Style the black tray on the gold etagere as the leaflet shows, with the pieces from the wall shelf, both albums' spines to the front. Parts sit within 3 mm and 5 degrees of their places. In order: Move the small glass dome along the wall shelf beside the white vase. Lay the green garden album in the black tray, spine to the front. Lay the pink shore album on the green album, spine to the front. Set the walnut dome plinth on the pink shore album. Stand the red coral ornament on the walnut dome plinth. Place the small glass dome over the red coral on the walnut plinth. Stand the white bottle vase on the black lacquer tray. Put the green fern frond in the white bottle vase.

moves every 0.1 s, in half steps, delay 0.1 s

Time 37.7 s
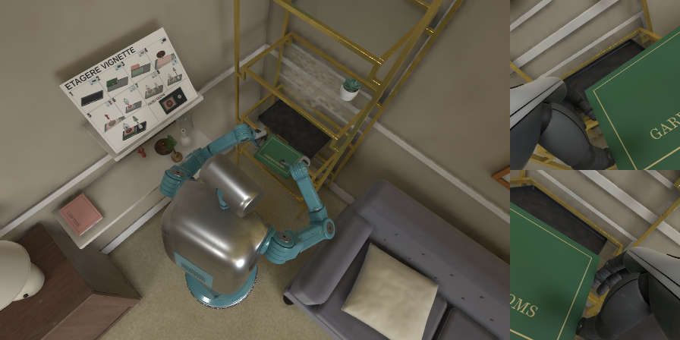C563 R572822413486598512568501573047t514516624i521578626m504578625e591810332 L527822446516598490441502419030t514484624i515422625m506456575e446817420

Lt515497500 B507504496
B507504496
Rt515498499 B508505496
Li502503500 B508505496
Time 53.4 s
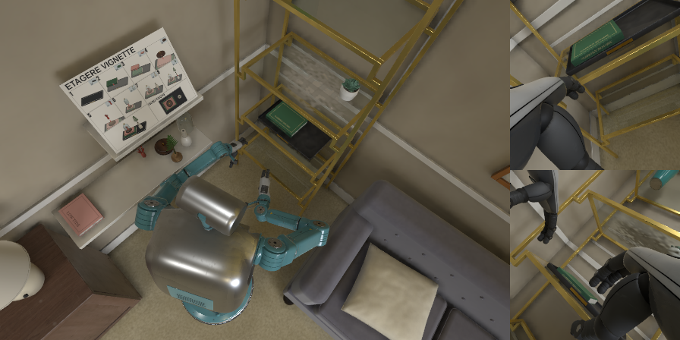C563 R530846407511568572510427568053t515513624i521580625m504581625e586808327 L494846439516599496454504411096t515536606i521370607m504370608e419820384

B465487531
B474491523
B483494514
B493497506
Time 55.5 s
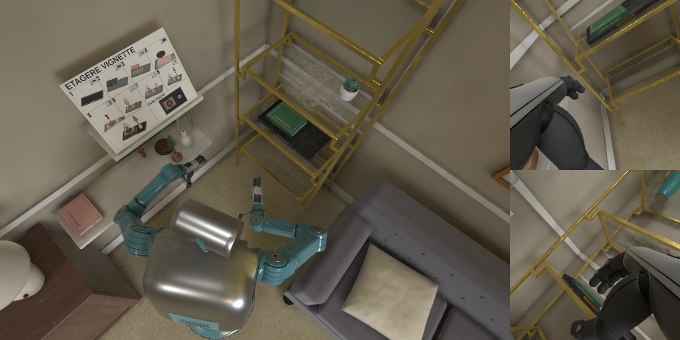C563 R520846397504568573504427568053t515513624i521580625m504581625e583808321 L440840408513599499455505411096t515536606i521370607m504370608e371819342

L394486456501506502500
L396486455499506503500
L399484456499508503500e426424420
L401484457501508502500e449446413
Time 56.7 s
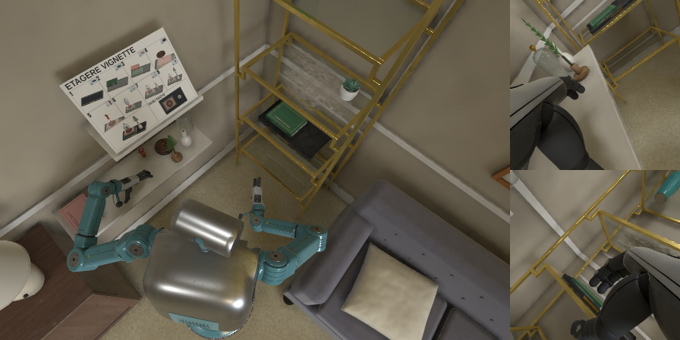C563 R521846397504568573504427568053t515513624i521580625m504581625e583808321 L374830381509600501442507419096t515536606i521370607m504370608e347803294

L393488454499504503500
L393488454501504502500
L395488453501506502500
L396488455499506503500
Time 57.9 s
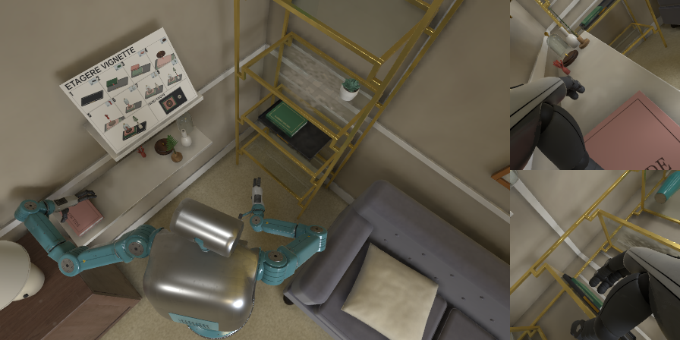C563 R520846397504568573504427568053t515513624i521580625m504581625e583808321 L314828354506600504431507427096t515536606i521370607m504370608e344795293

hold
hold
L499502498500500500500
hold
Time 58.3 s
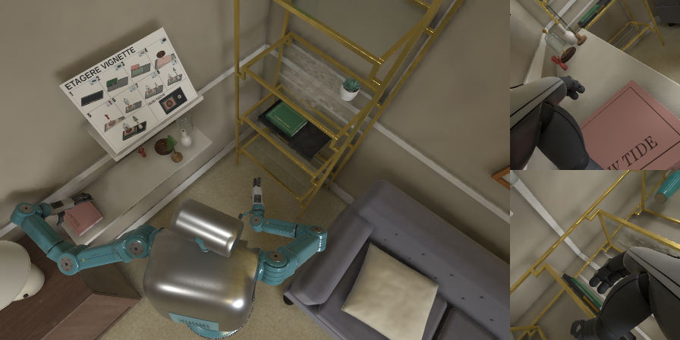C563 R521846397504568573504427568053t515513624i521580625m504581625e583808321 L311830352506600503431506428096t515536606i521370607m504370608e343794294

hold
L500510500
L500520500
L502530499e504504494
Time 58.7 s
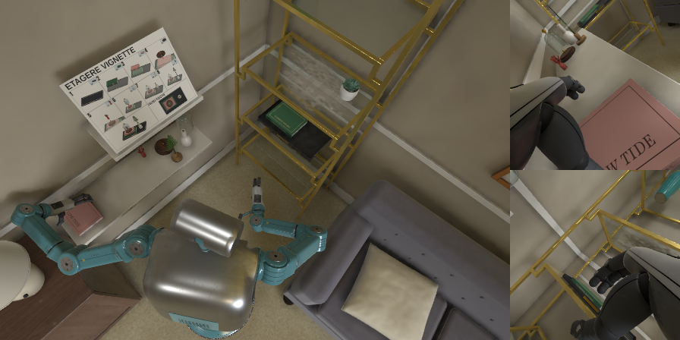C563 R521846397504568573504427568053t515513624i521580625m504581625e583808321 L311831352506600503431506428096t515536606i521370607m504370608e344795294

L502534499
L502534499
L502530499
L500520500
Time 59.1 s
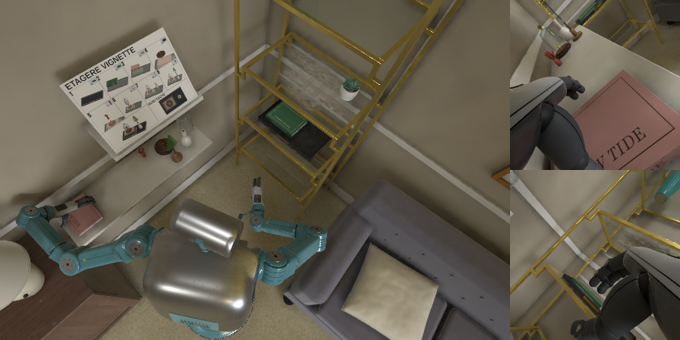C563 R520846397504568573504427568053t515513624i521580625m504581625e583808321 L311838351506600503431506428096t515536606i521370607m504370608e344796293

L500512500
hold
L500502500
Lt500498503i500503503m500503503
Lt500496505i500505505m500505505
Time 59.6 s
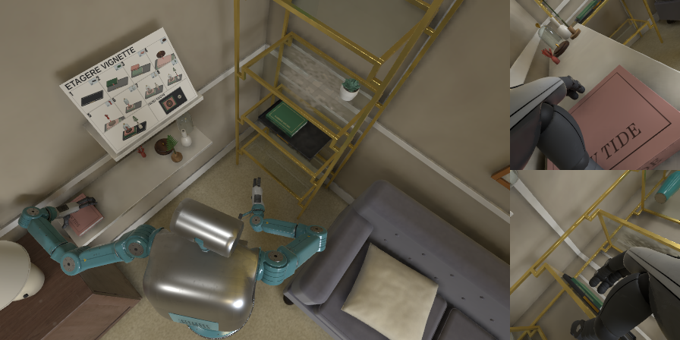C563 R520846397504568573504427568053t515513624i521580625m504581625e583808321 L311840351506600503431506428096t515536606i521370607m504370608e345797293

Li500506505
Lt500495504i500507505m500505504
Lt500496503i500507505m500506504
Lt500495503m500506504
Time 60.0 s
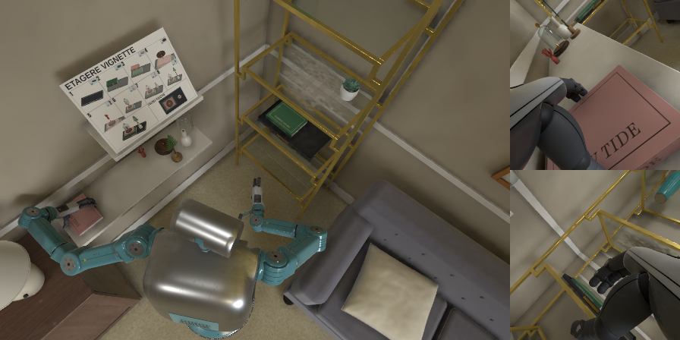C563 R520846397504568573504427568053t515513624i521580625m504581625e583808321 L311840351506600503431506428096t515533610i521377613m504375613e345797293

Li500500499m500505504
Lt500501498i500499499m500505503
Lt500496502i500506503m500501500
Lt500495503
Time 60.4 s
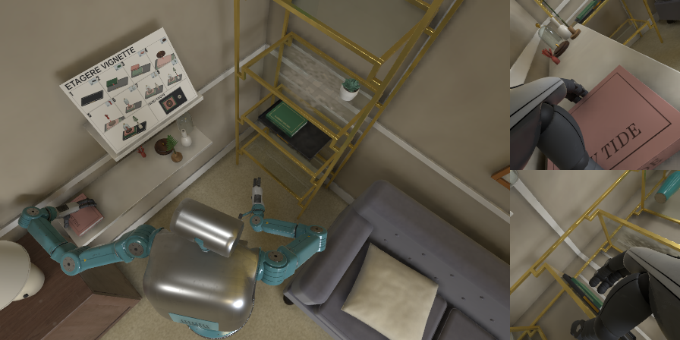C563 R521846397504568573504427568053t515513624i521580625m504581625e583808321 L311840352506600503431506428096t515532610i521379614m504380618e345797293

Lt500493505
Lt500495503i500504502
hold
L500500500t499498501i500506503m500502500
L500494500t498497502i500509505m500505502
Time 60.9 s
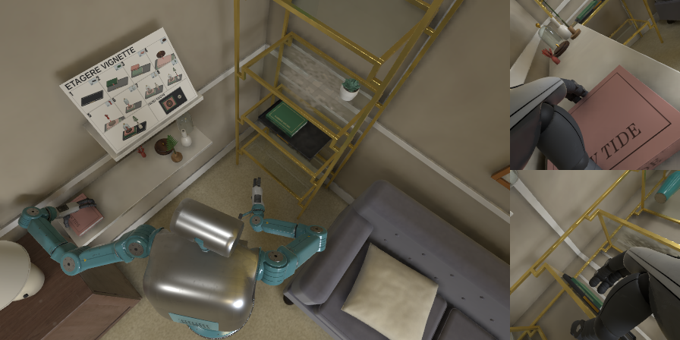C563 R521846397504568573504427568053t515513624i521580625m504581625e583808321 L311840351506600503431506427096t516526615i521379615m504380617e345797293

L502484499
L508472494501496502500t499494503i500509505m500506503
L519466489500494500500t500492504i500508504m500505502
L540470477500488500500t501493503
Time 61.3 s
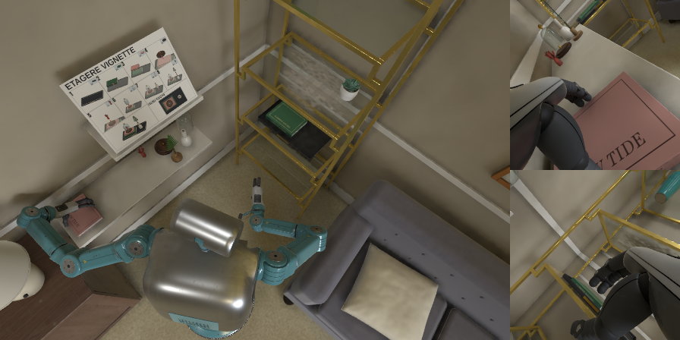C563 R520846397504568573504427568053t515513624i521580625m504581625e583808321 L313836351505600503433506426096t514525616i521387620m504385619e345797292

L561476465500482500500t501498501m500501501
L579482455500476500500t501498501i500502501m500501502
L586488452499474498500t500505499i500498500m500499501
L568492462501478497500t500498502i500500501m500503503
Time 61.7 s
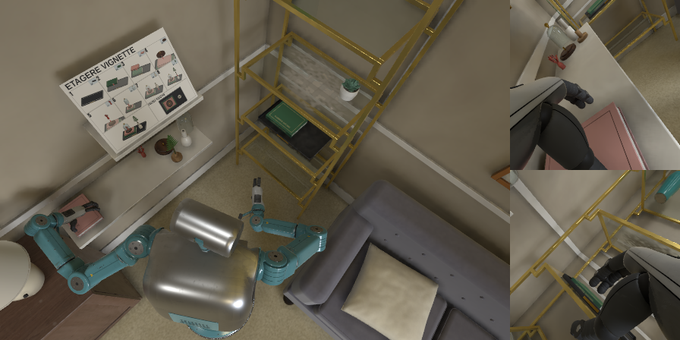C563 R521846397504568573504427568053t515513624i521580625m504581625e583808321 L326831343504600504444505417096t515519618i521391621m504387621e353803278

L533496481t500497502i500502502m500504503
Lt500493504i500505503m500505503
Lt500494503i500506503m500506502
L500500500500500500500t500494502i500506502m500505501
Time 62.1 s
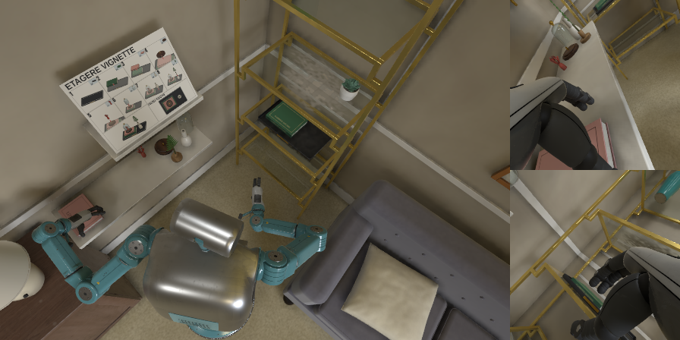C563 R520846397504568573504427568053t515513624i521580625m504581625e583808321 L333830339504600504450506414096t515517621i521393624m504391624e360807270

Lt500494502i500505501m500505501
Li500503501m500504501
Li500506500m500506500
Lm500505500
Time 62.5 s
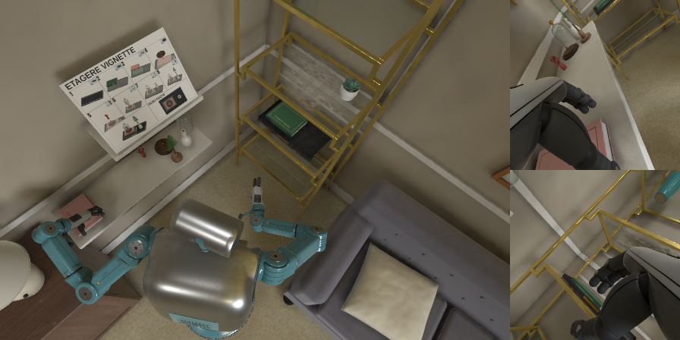C563 R520846397504568573504427568053t515513624i521580625m504581625e583808321 L333830339504600504450506414096t515510623i521398625m504397625e360807270

Lt500497501m500505500
Lt500492501i500504500m500505500
Li500505500m500505500
Li500505500m500505500
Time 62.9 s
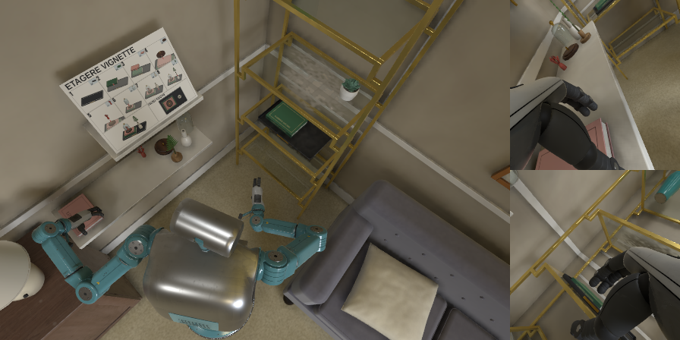C563 R520846397504568573504427568053t515513624i521580625m504581625e583808321 L333830339504600504450506414085t515505625i521406625m504404625e360807270

Lt500497500i500505500m500505500
Lt500496500i500505500m500505500
Li500505500m500505500
Lt500497500i500505500m500505500
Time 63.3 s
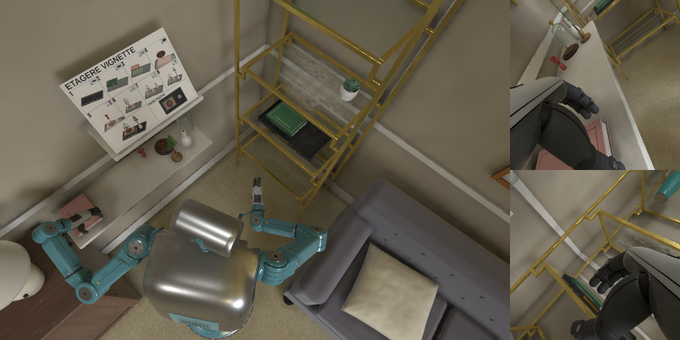C563 R520846397504568573504427568053t515513624i521580625m504581625e583808321 L333830339504600504450506414073t515499625i521413625m504410625e360807270

Lt500497500i500505500m500505500
Lt500497500i500505500m500505500
Lt500497500i500505500m500505500
Lt500497500i500505500m500505500
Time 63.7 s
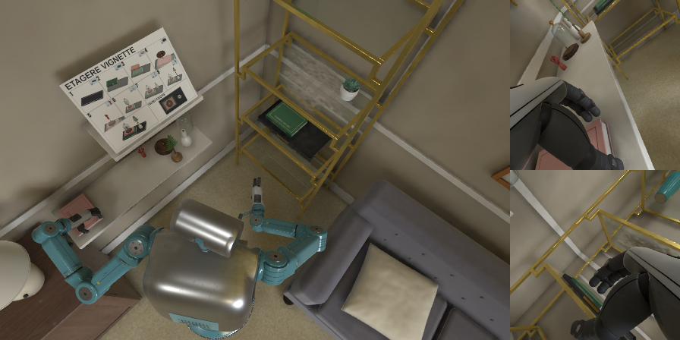C563 R520846397504568573504427568053t515513624i521580625m504581625e583808321 L333830339504600504450506414063t515496625i521419625m504417625e360807270

Lt500497500i500505500m500505500
Lt500497500i500505500m500505500
Lt500497500i500505500m500505500
Lt500496500i500505500m500505500
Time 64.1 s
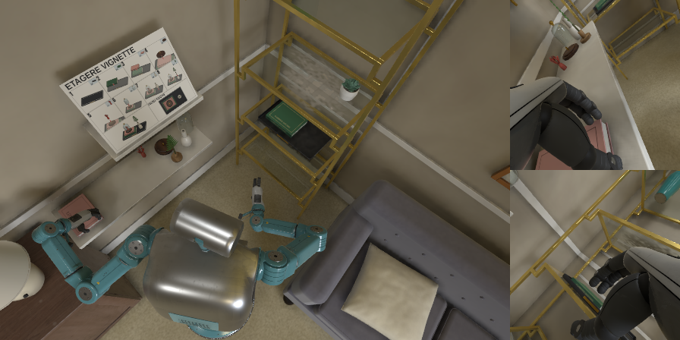C563 R520846397504568573504427568053t515513624i521580625m504581625e583808321 L333830339504600504450506414054t515492625i521425625m504423625e360807270

Lt500496500i500505500m500505500
Lt500496500i500505500m500505500
Lt500495500i500505500m500505500
Lt500495500i500505500m500505500
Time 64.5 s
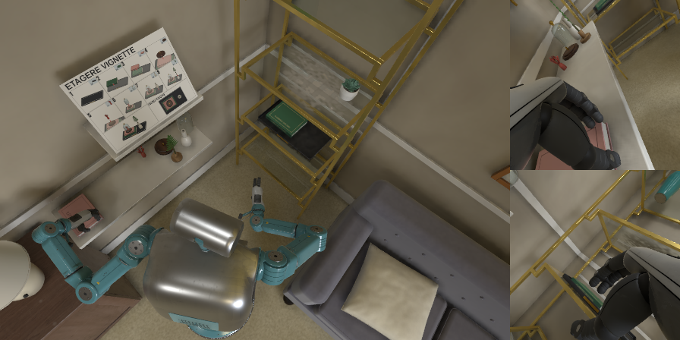C563 R520846397504568573504427568053t515513624i521580625m504581625e583808321 L333830339504600504450506414043t515488625i521431625m504429625e360807270

Lt500494500i500505500m500505500
Lt500494500i500505500m500505500
Lt500493500i500505500m500505500
Lt500493500i500505500m500505500
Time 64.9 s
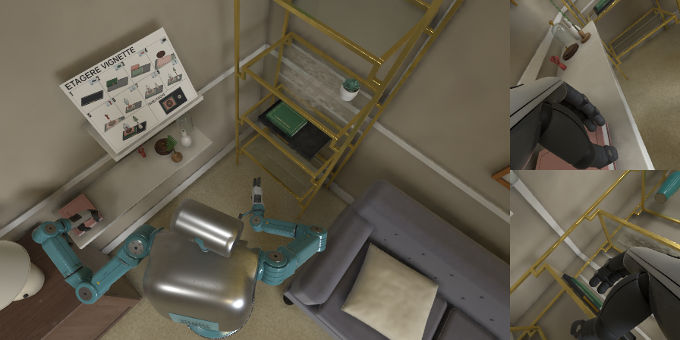C563 R520846397504568573504427568053t515513624i521580625m504581625e583808321 L333830339504600504450506414030t516481625i521438625m504435625e360807270

Lt500493500i500505500m500505500
Lt500493500i500506500m500505500
Lt499493500i500506500m500505500
Lt499493500i500506500m500505500
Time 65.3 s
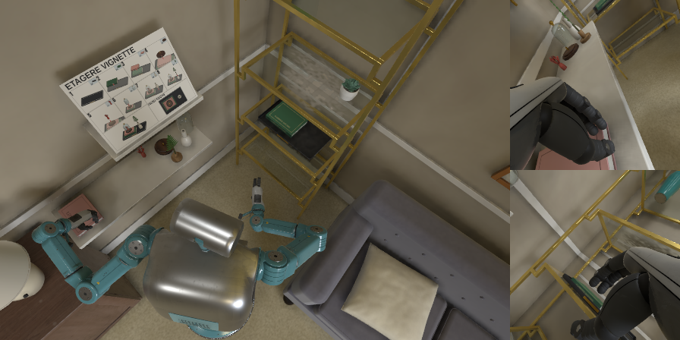C563 R520846397504568573504427568053t515513624i521580625m504581625e583808321 L333830339504600504450506414015t516473625i521444626m504442625e360807270

Lt500493500i500505500m500505500
Lt500493500m500505500
Lt500496500i500499500m500499500
L495500504500502500500t500504500i500487501m500491500
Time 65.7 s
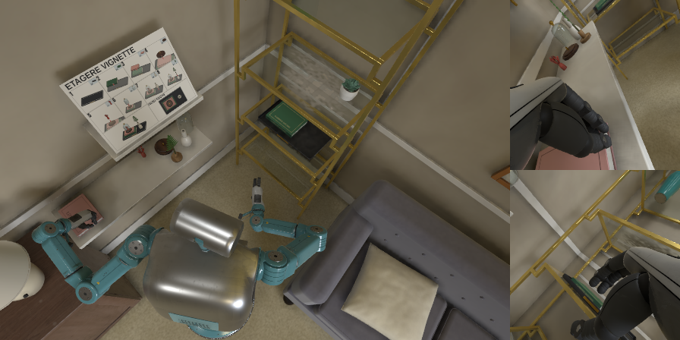C563 R520846397504568573504427568053t515513624i521580625m504581625e583808321 L333830339504600504450506414001t515464625i521449626m504448626e360807270

L486500508500504500500t500511499i500483500m500485499
L475500513501508502500t500515499i500480499m500482500
L467500519499512503500t500517500i500481499m500483500
L462498522499512503500t500518500i500481499m500482500
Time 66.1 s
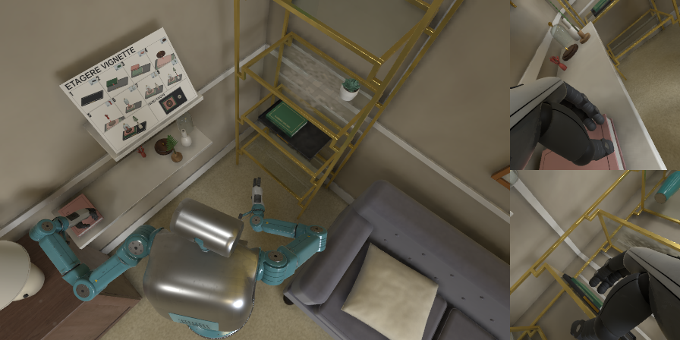C563 R520846397504568573504427568053t515513624i521580625m504581625e583808321 L329830341504600505446506416030t515476624i521431626m504430625e358806272

L460498523498512501500t500519500i500482500m500482500
L460500523501514502500t500519500i500482500m500482500
L460500523501514502500t500518500i500483500m500482500
L460500523499512503500t500517498i500487499m500483499
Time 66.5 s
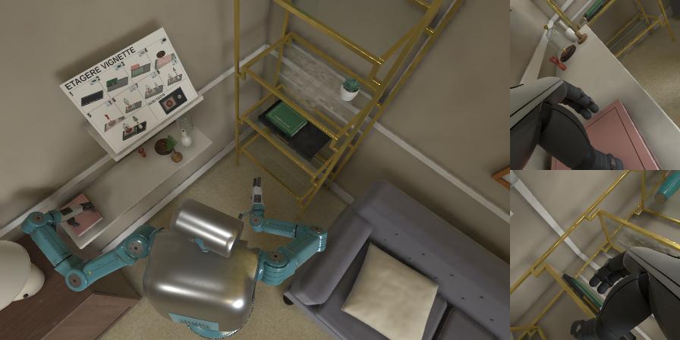C563 R520846397504568573504427568053t515513624i521580625m504581625e583808321 L320830346504600504438505422077t515499625i521407626m504407625e351802280

L462500524499512503500t500516494i500484494m500483496
L467498519499512503500t500516492i500483491m500483492
L475498513501508502500t500517491i500483490m500483490
L484500509501504502500t497518488i500482487m500484488
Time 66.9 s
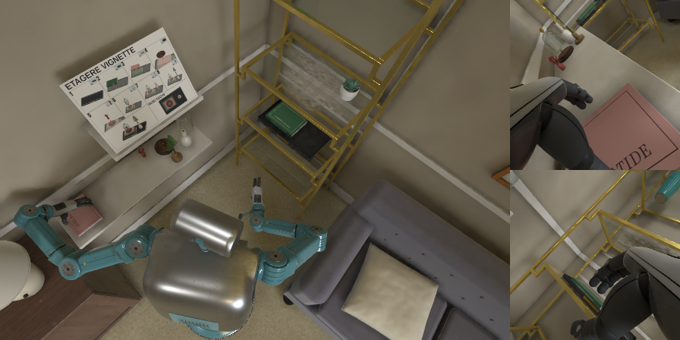C563 R520846397504568573504427568053t515513624i521580625m504581625e583808321 L313830351503600503431504427096t515520619i521386619m504385620e345796289

Lt499513489i500487489m500487490
Lt501508492i500492493
hold
hold
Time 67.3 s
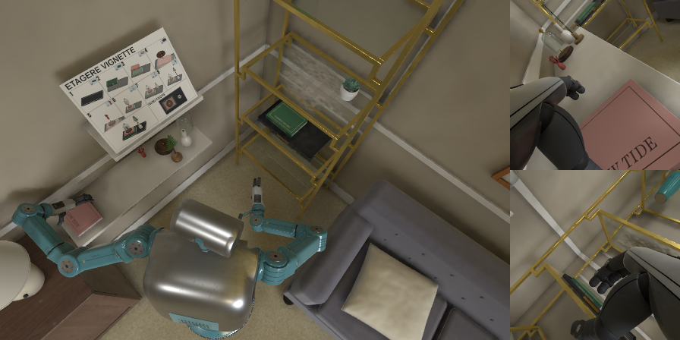C563 R521846397504568573504427568053t515513624i521580625m504581625e583808321 L312830352502600503431504428096t515536607i521371607m504370608e344795292

hold
L500510500
L499520498
L499530498
L499534498
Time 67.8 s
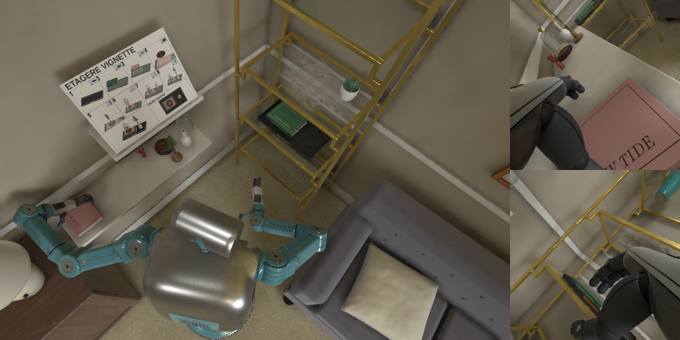C563 R521846397504568573504427568053t515513624i521580625m504581625e583808321 L311832351502600503431504428096t515536606i521370607m504369608e344796292

L499534498
L500528500
L500520500
L500512500
